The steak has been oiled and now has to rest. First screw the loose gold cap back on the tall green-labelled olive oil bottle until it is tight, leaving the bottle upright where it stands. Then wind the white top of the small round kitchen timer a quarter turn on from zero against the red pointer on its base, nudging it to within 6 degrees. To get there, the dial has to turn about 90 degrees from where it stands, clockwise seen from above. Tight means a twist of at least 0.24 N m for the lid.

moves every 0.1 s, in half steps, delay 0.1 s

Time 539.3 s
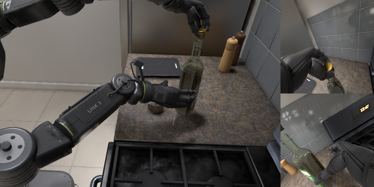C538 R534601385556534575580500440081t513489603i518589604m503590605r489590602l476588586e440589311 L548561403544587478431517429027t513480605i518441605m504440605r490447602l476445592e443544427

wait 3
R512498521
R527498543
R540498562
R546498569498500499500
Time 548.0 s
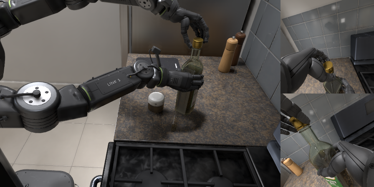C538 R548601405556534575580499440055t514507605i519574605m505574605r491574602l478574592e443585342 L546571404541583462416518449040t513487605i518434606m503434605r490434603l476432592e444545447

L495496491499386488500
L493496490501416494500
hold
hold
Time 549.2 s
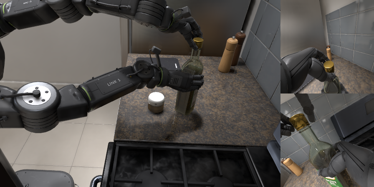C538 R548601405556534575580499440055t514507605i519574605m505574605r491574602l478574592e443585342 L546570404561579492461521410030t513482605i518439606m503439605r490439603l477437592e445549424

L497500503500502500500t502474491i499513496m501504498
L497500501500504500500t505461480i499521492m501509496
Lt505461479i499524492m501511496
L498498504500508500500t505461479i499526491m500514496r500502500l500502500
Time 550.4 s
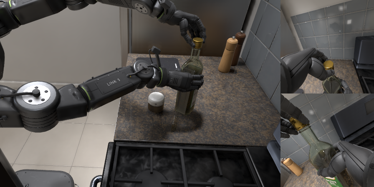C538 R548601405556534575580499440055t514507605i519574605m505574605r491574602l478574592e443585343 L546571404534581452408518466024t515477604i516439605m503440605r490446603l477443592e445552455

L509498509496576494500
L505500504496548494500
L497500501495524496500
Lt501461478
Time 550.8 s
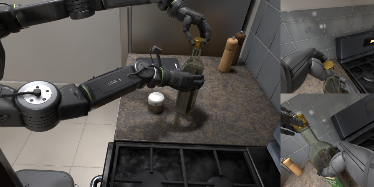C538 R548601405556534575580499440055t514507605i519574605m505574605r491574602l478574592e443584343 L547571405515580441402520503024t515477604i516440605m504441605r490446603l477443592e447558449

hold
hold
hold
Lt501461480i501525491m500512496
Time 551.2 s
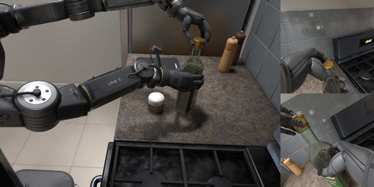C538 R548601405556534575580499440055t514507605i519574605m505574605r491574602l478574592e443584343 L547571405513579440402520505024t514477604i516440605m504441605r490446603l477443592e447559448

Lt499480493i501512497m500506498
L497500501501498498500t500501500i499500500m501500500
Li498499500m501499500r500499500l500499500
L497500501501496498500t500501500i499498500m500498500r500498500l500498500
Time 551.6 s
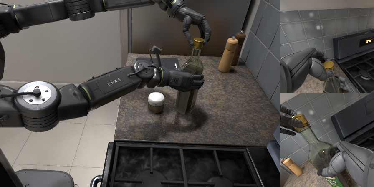C538 R548601405556534575580499440055t514507605i519574605m505574605r491574602l478574592e443584343 L547571405514579440402521505028t514480604i518439605m504440605r490446603l477443592e447559449

Li499498500m500497500r500497500l500497500
L498500499500496500500t500501499i499497500m500496500r500496500l500496500
Lt499508499i500493500m500494500r500489500l500490500
L496500498500492500500t498508500i501495500m500496500r500491500
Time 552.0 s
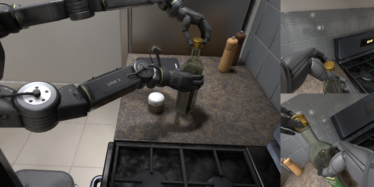C538 R548601405556534575580499440055t514507605i519574605m505574605r491574602l478574592e443585342 L547571405515579441402521503034t515483604i517436605m504436605r490442603l477439592e447559450

L495498498500468500500t498505500i501499500m500499500
L491500496500440500500t499501500i501502500e483452543
L488502492499418502500t499498500e479434521
L487506490499396502500e489438475
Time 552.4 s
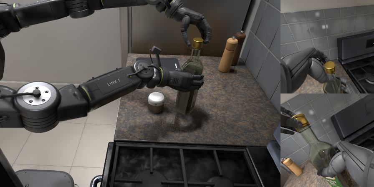C538 R548601405556534575580499440055t514507605i519574605m505574605r491574602l478574592e443585342 L547570405526580446403521484042t513488604i518434605m504434605r490434603l477432592e444553456

L492502490498380499500
L496496489500376496500
L499490488501382492500
L497490488502398495500
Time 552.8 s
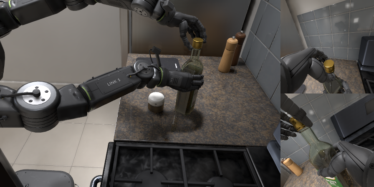C538 R548601405556534575580499440055t514507605i519574605m505574605r491574602l478574592e443585342 L547571405552580470430519431040t512487604i518434605m504434605r490434603l477432592e445547441

L493496490502428496500
hold
hold
Rt499547484m500485498l500499500
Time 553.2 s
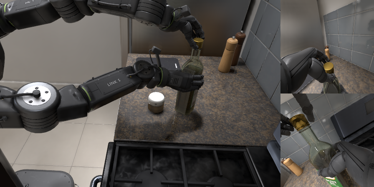C538 R548601405556534575580499440055t514506605i519574605m505574605r491574602l478574592e443585343 L547570404561579491460521411040t512487604i518434605m504434605r490434603l477432592e445551424

L496502500
hold
Lt500497500i500504500m500503500r500504500l500502500
Lt500491500i500509500m500509500r500510500l500508500
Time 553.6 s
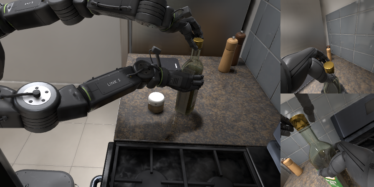C538 R548601405556534575580499440055t514506605i519574605m505574605r491574602l478574592e443585342 L547570404561579492462521410040t512487604i518434605m504435605r490434603l477432592e445551424

L497500503500502500500t500496500i500505500m500504500r500506500l500506500
Lt501487498i499506499m500503500r500505499l500507500
Lt503473491i499514496m500505498
L497500501500502500500t505460480i499523492m500510496
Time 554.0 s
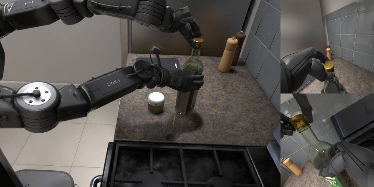C538 R548601405556534575580499440055t514506605i519574605m505574605r491574602l478574592e443585342 L547570404561579492461521410028t513480604i518439606m504440605r490442602l477440592e445550425

L497500501500504500500t505461480i499524491m500511496
Lt504460479i499527490m500513496r500502500l500502500
L498498504500512500500r500503500l500503500
L501500507499538502500m501514495
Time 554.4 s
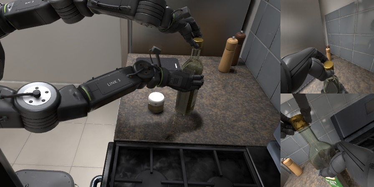C538 R548601405556534575580499440055t514506604i519573605m505574605r491574602l478574592e443585342 L547570404561579491459521411025t514477604i513439605m503441605r490444602l477442592e445550427

L500502509499568502500t503461479i504527490e502496632
L501502513499592502500
L500502515497604501500
L503502512497610501500t501460478m501512496
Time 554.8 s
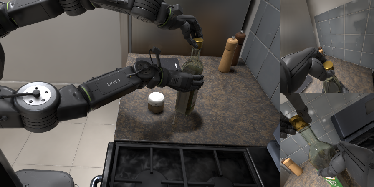C538 R548601405556534575580499440055t514506604i519574605m505574605r491574602l478574592e443585343 L547570404553580471431521431024t515478604i512440605m502442604r490446602l477444592e445550447

L504500511498608499500
L508498510497602497500
L510496511497596497500t500461479i504527490
L509500509496574494500
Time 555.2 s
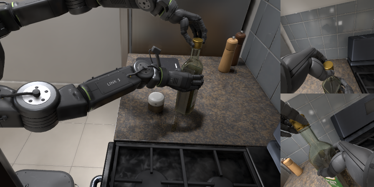C538 R548601405556534575580499440055t514506604i519574605m505574605r491574602l478574592e443585343 L547570404527581447404519479024t514478604i513440605m502441604r490446602l477444592e446557453

hold
L497502501495522496500t500460478i505527490
hold
hold
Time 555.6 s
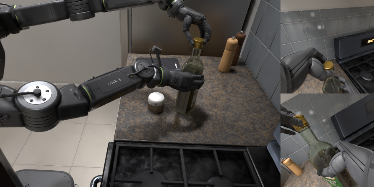C538 R548601405556534575580499440055t514506605i519574605m505574605r491574602l479574592e443584343 L547570405514579441402520504024t513478604i513440605m502441604r490446602l477444592e447559448

hold
Lt499460478
Lt500463482m502511497
Lt498482494i503513497m501505499
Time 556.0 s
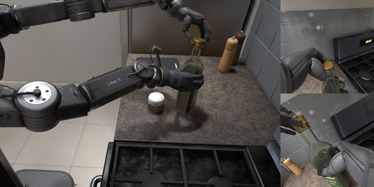C538 R548601405556534575580499440055t514506605i519574605m505574605r491574602l479574592e443584343 L547570405513579440402520505025t512478604i513440605m502441604r490446602l477444592e447559448

L497502501t501500500i500499500m500501500
L497502501501498498500t501501500m499499500r500499500l500499500
Lt500501500i499498500m499498500r500498500l500498500
R497508497 L497502501500496500500i499498500m500497500r500497500l500496500
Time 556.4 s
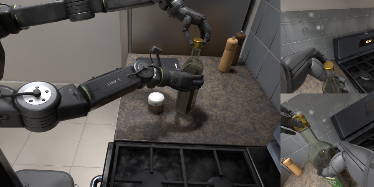C538 R548601405556534575580499440055t514506605i519574605m505574605r491574602l478574592e443585343 L547570405514579441402521504029t514482605i513438605m502440605r490445602l477444592e447560449

L498500499500496500500t499502499i499496500m500496500r500495500l500495500
Lt499507499i501494500m501494500r500491500l500489500
L496500498500496500500t498507499i503496500m501496500r500492500l500491500
L495498498500476500500t499505500i504499500m501498500
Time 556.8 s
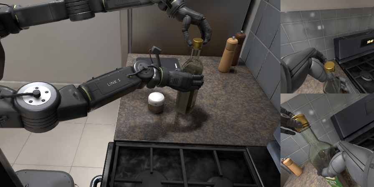C538 R548601405556534575580499440055t514506605i519574605m505574605r491574602l478574592e443585342 L547570405515579441402521502039t513486604i513434605m502435605r490438602l477435592e447560450

L491500496502446501500t499500500i503502500m501500500l500499499e486468546
L489502495502422501500t500498501e481454537
L486506492500398500500i501501500e491452496
L490504489499380497500e502458437
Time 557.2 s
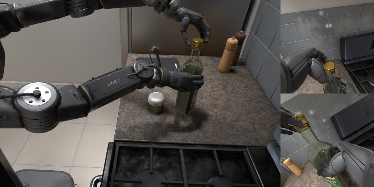C538 R548601405556534575580499440055t514506605i519574605m505574605r491574602l478574592e443585342 L547571405530580449405519475041t512488604i517435605m503434605r490434602l477432591e445554456

L493498486498376495500e512470387
L497492488501380494500
L496492489501392494500
L493494490502422496500
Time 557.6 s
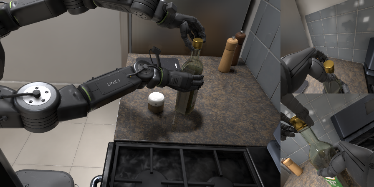C538 R548601405556534575580499440055t514506605i519574605m505574605r491574602l478574592e443585342 L547571405556580476439520423040t513487605i517435605m503434605r490434602l477432591e446550437

L492498494501454498500
R498508499
hold
L496502500
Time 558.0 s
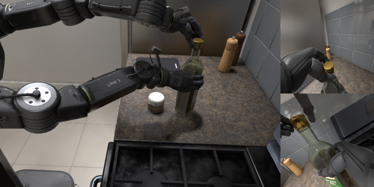C538 R548601405556534575580499440055t514506605i519574605m505574605r491574602l478574592e443585342 L547570404561579492461521410040t513487605i517435605m503434605r490434602l477432591e446552424

Rt500547484l499498501
Lt500497500i500503500m500502500r500502500l500504500
Lt500492500i500508500m500508500r500508500l500510500
L497500503500502500500t500489500i500511500m500511500r500511500l500506500
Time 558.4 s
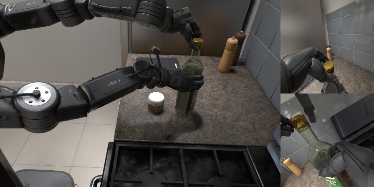C538 R548601405556534575580499440055t514506605i519574605m505574605r491574602l478574592e443585342 L547571404561579493462521410037t513486605i517436605m503435605r490435602l476434591e446552424

Lt500495499i500502500m501500500r500504500l500503500
L497500501500504500500t501483495i500508498m500500499
Lt504467485i499517494m500505497r500498500
L497500501500504500500t505460479i499523491m500510496
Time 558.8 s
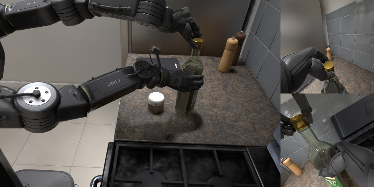C538 R548601405556534575580499440055t514506605i519574605m505574605r491574602l478574592e443585342 L546571404561579492461521410027t513479604i518439605m503439605r490441602l476440591e446552426

Lt505463481i499524492
L498498505500508500500t504462480i500528490m501514496r500504500l500504500
L499498508500534500500t504463480
L500500511500566500500
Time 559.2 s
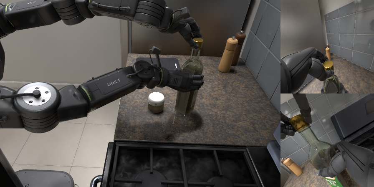C538 R548601405556534575580499440055t514506605i519574605m505574605r491574602l478574592e443585343 L546571404560579490458521412024t514477604i520439605m503440604r490443602l476441591e446551430

L501500513500590500500t504462479e494494651
L501500513500604500500e488506639
L501500512498608499500
L505500509498610499500
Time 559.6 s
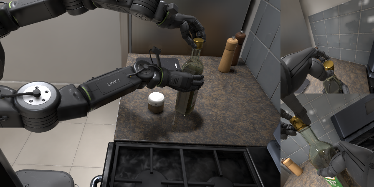C538 R548601405556534575580499440055t514507604i519574605m505574605r491574602l478574592e443585343 L546571404548580464422520440024t514477604i522440605m503440605r490445602l476443591e445551451

L509498509499606497500
L513494510498600495500
L510496507497576492500
R497508497 L505498502494548493500
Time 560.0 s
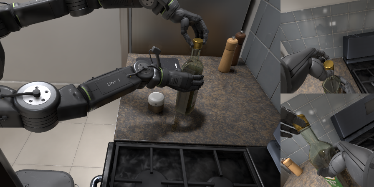C538 R548601405556534575580499440055t515507605i519574605m505574605r491574602l478574592e443585343 L547571405520581445402518491024t514477604i522440605m503441605r490445602l476443591e447558451

L498498499
hold
hold
R496508498 L497498501
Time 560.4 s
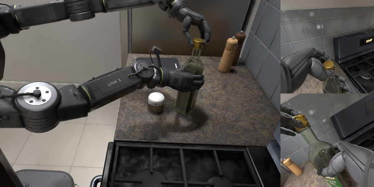C538 R548601405556534575580499440055t515507605i519574605m505574605r491574602l478574592e443585342 L547571405513579441402520505024t514477604i522440605m503441605r490445602l476443591e447559448

Rm499485497l501498500 Lt505461479i495527489
hold
Lt504464482m501511496
Lt501482494i497512497m501505498
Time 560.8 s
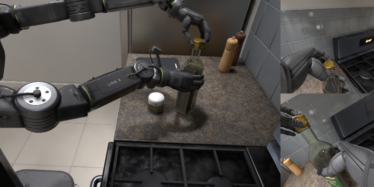C538 R548601405556534575580499440055t515507604i519574605m505574605r491574602l479574592e443585342 L547571405513579441402520505024t514477604i522440605m503441605r490445602l476443591e447560448

Rt498546484l500497501 L498498499499498497500t499500500i500499500m499500500
L496500498t500501500m499499500r500499500l500499500
L496500498499496497500i501498500m500498500r500498500l500498500
Lt500500499i501498500m500497500r500497500l500497500
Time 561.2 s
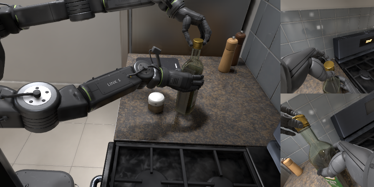C538 R548601405556534575580499440055t514506604i519574605m505574605r491574602l479574592e443585342 L547571405514579440402520504029t514481604i522439606m503440605r490445602l476443591e447560450

L498500499500496500500t500502499i501496500m500496500r500495500l500495500
Lt499508500i498494500m500493501r500491500l500491500
Rl500498501 L498500499500496500500t499508501i496496500m500496501r500492500
L496500498502476501500t499505501i496500500m500499500
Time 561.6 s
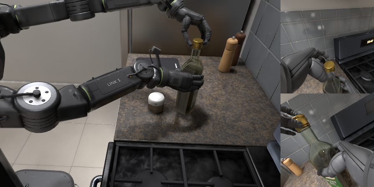C538 R548601405556534575580499440055t514506604i519574605m505574605r491574602l479574592e443585342 L547571405515579441402521502039t514485604i522433606m503434605r490437602l476436592e447560450

L493500497502446501500t499501501
L487502494502422501500t500499500i499501500
L486502492500400500500t500498500
L490502489499380497500i499500500
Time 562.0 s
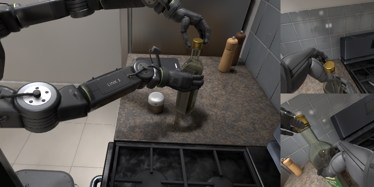C538 R548601405556534575580499440055t514506604i519574605m505574605r491574602l478574592e443585342 L546571405530580449405519475041t513488605i518434606m503434605r490434602l476433591e445554456

L494496489500374496500
Rl500499500 L497492488501376494500
L497490488501392494500
L493494490502424496500
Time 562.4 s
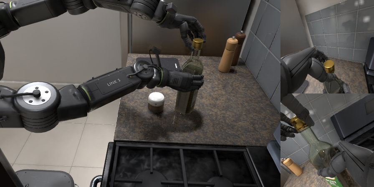C538 R548601405556534575580499440055t514506604i519574605m505574605r491574602l478574592e443585343 L547571405556580477440520423040t513487605i518434606m503434605r490434602l476433591e446551436

Rl499497501 L492498494501456498500
hold
hold
hold
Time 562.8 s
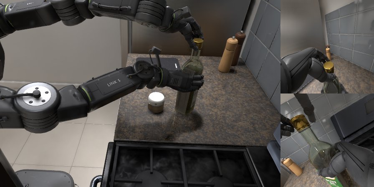C538 R548601405556534575580499440055t514506604i519574605m505574605r491574602l478574592e443585342 L547570404561579492461521410040t513487605i518434606m503434605r490434602l476433591e446552425

hold
Rl501498500 Lt500496500i500504500m500503500r500503500l501505500
L497502501500502500500t500491500i500510500m500509500r500509500l501506500
Lt500496500i500505500m500504501r500506500
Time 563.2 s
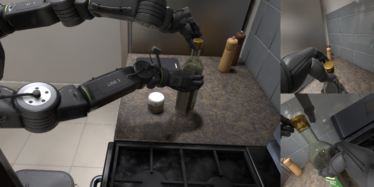C538 R548601405556534575580499440055t514506604i519574605m505574605r491574602l478574592e443585342 L547571404561579492462521410036t513485605i518436606m503436605r490436602l477435591e446553424

L497500503500504500500t500487497i500506498m500503499r500506500l500505500
Lt502472490i499514496m501505498
L497500501500504500500t505460480i499523492m501510496
Lt505461479i499524491m501511496
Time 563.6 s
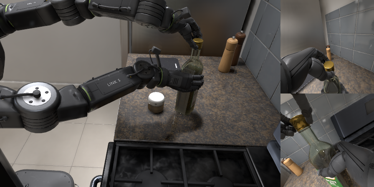C538 R548601405556534575580499440055t514506604i519574605m505574605r491574602l479574592e443585342 L546571404561579491460521411026t514478604i517439605m503440605r490443602l477441591e446552426

Rt499547484l499497501 L498498504500506500500t504461479i500527490m500514495r500502500l500502500
L499498506500524500500l500503500
L499498508500546500500i498527490r500502500l500502500
R496508498 L500498511500564500500
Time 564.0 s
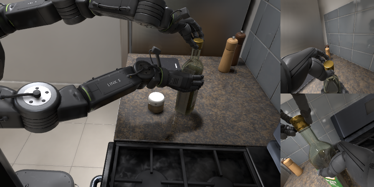C538 R548601405556534575580499440055t514506604i519574605m505574605r491574602l478573592e443585343 L547571404559579487454520414023t514477604i526442605m502440605r490445602l477444591e446551433

L500498511500572500500
L500498511498574499500e491506603
L500498509499576497500
L502498510499576497500
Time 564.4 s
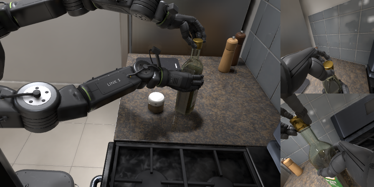C538 R548601405556534575580499440055t514506604i519574605m505574605r491574602l478573592e443585342 L546571404550580466425520436022t516477604i524442605m502441604r490446602l477444591e445552450

L503498508499576497500
L505496509499576497500
L506496507499572497500
L504496506497554497500
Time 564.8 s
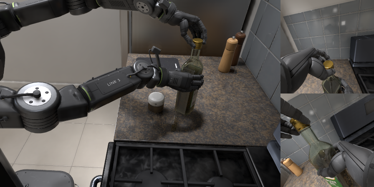C538 R548601405557534575580499440055t514506604i519574605m505574605r491574602l478573592e443585343 L547572404532580450406519471020t519476604i523444605m501442603r490446602l477444591e445557456

hold
Lt498466481i494519492m503514495
Lt497469483i494516493m503516495
R498510486501500503500t503548484i498474496m499486498r499494500l498498501 Lt496474486i496512495m502519493r501509497l500504500
